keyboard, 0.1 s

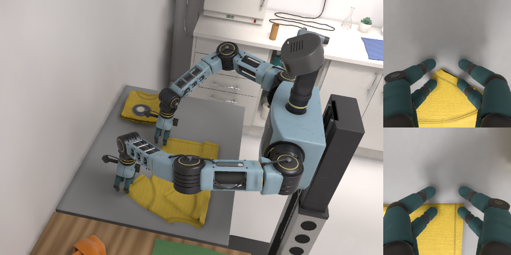R -17 1135 1266, -8 100 2, 17 0 98, 32, tips 19 -24 131, 19 24 131, -19 25 131, -19 -24 131. L -142 1134 989, -8 100 2, 18 0 98, 32, tips 18 24 131, 19 -24 131, -19 -24 131, -19 24 131. Base. Camera 1152, 6 64 76, 100 -10 0

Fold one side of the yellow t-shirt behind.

R> r1 w1 L> r1
